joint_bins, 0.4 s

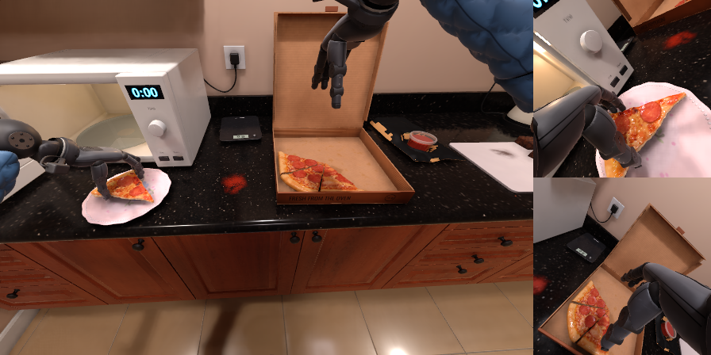R joints 110 31 -65 93 70 -102 55, 577 -153 1186, 0 0 -100, 100 0 0, 96, tips 17 -13 122, 29 106 124, 6 107 125, -18 107 121. L joints 47 51 -17 96 67 -81 -10, 580 373 948, 3 -2 -100, -88 48 -3, 81, tips 16 7 123, 27 -85 125, 6 -94 124, -18 -102 121. Torso joints 308. Camera 160 -3 1318, 75 -4 -66, -5 -100 0

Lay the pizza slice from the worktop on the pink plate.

128 128 128 128 128 128 128 255 128 128 128 128 128 128 128 128 128 128 128 128 124 128 128 127 127 132 127 176 128 129 128 128 126 128 128 127 128 128 128 128 128
